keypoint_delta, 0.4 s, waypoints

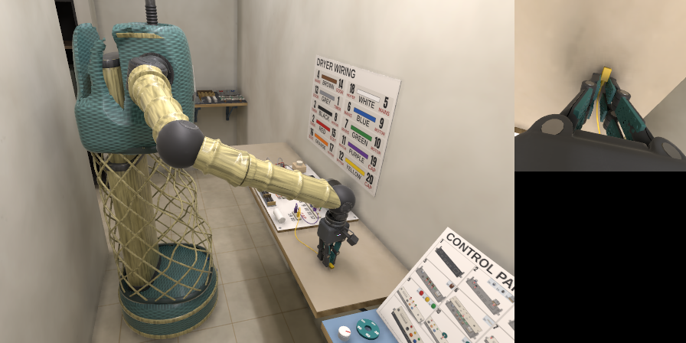R 252 717 826, -3 100 6, -91 0 -42, 11. Base. Camera 1589, 2 45 90, 100 -3 0

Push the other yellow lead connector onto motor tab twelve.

R487381552488492538494492550 B500500500
